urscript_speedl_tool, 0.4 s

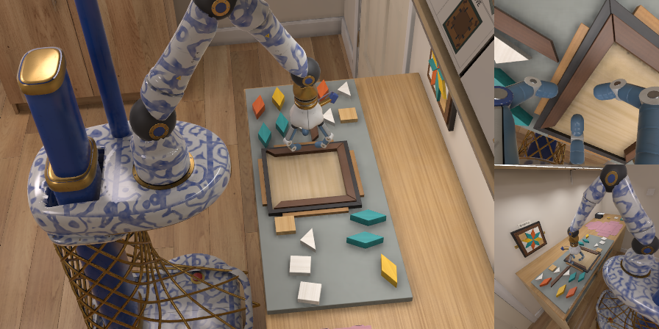R 69 1367 1423, 1 100 4, 7 4 -100, 47, tips 0 -34 135, 26 16 135, -26 16 135. Base. Camera 2230, -5 71 70, 100 7 0

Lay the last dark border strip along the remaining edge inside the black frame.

speedl(in_tool([0.085, -0.139, -0.003, 0.15, 0.19, -0.30]), a=5)
rq_move(148)
set_thumb([0.000, -0.001, 0.003])
set_index([0.002, 0.001, 0.003])
set_middle([-0.002, 0.001, 0.003])
set_base([0.000, 0.000, 0.000])
